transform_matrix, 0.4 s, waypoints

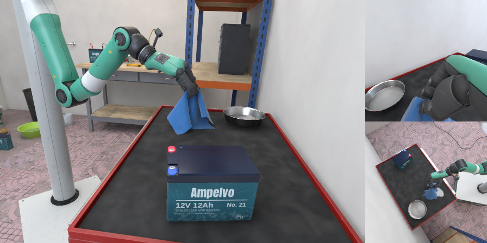R 616 335 127, 15 60 -78, 99 -8 13, 0, tips 21 47 153, 30 63 155, 7 60 152. Camera 1173 -140 301, -73 58 -36, 61 79 4
matrix: -0.015 0.988 0.154 0.616 0.795 -0.081 0.601 0.335 0.606 0.132 -0.784 0.127; gripper: 0.000; thumb: 0.021 0.047 0.153; index: 0.030 0.063 0.155; middle: 0.007 0.060 0.152

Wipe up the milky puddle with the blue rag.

matrix: -0.024 0.985 0.171 0.575 0.713 -0.103 0.693 0.334 0.700 0.138 -0.700 0.137; thumb: 0.025 0.082 0.137; index: 0.028 0.038 0.143; middle: 0.006 0.054 0.148
